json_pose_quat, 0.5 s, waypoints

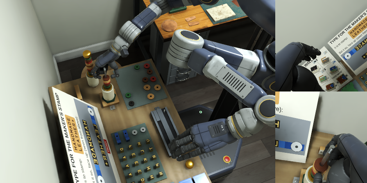R 547 -163 997, 10 35 -93, 96 -28 0, 24, tips 16 20 107, 16 74 107, 6 44 73, -10 40 65, -22 40 56. L 420 320 1261, 25 -4 -97, -95 16 -26, 96, tips 15 12 123, 21 -106 124, 4 -106 125, -13 -107 122, -28 -104 102. Base. Camera 669 549 2022, -19 -50 -85, -94 35 0
{"right": {"position": [0.547, -0.163, 0.997], "rotation": [0.112, -0.785, -0.591, -0.148], "gripper": 0.024, "thumb": [0.016, 0.020, 0.107], "index": [0.016, 0.074, 0.107], "middle": [0.006, 0.044, 0.073], "ring": [-0.010, 0.040, 0.065], "little": [-0.022, 0.040, 0.056]}, "left": {"position": [0.420, 0.320, 1.261], "rotation": [0.083, -0.639, 0.758, -0.099], "gripper": 0.096, "thumb": [0.015, 0.012, 0.123], "index": [0.021, -0.106, 0.124], "middle": [0.004, -0.106, 0.125], "ring": [-0.013, -0.107, 0.122], "little": [-0.028, -0.104, 0.102]}, "base": [0.000, 0.000, 0.000]}

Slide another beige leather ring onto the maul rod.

{"right": {"position": [0.529, -0.178, 1.018], "rotation": [0.117, -0.760, -0.623, -0.144], "gripper": 0.026, "thumb": [0.016, 0.019, 0.106], "index": [0.016, 0.075, 0.107], "middle": [0.006, 0.044, 0.074], "little": [-0.021, 0.039, 0.059]}, "left": {"position": [0.421, 0.320, 1.261]}}
